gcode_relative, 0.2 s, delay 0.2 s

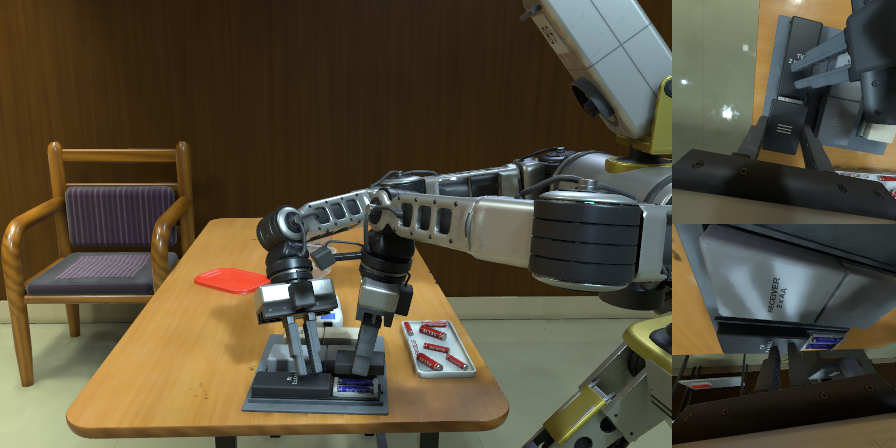R 542 43 44, -15 54 -83, -96 -27 -1, 12. L 469 69 68, 20 -4 -98, -20 -98 -1, 45. Base. Camera 594 825 438, -11 -97 -23, -99 12 0

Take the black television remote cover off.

T1 G91 G1 X-16.8 Y15.8 Z6.6 A-7.5 B-8.1 C15.7 S12.1
T2 G91 G1 X-31.4 Y38.2 Z2.4 A1.7 B-0.3 C-7.1 S35.1
